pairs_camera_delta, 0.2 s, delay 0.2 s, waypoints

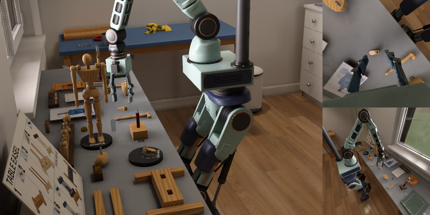R -172 -44 1913, 6 93 37, 94 7 -33, 62. Base. Camera 723, -5 -93 -37

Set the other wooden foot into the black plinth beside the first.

position x=-5 y=+1 z=+6 rotation rx=+0.3 ry=-0.2 rz=+0.4 | base forward=+0 left=+0 turn_left=+0.0
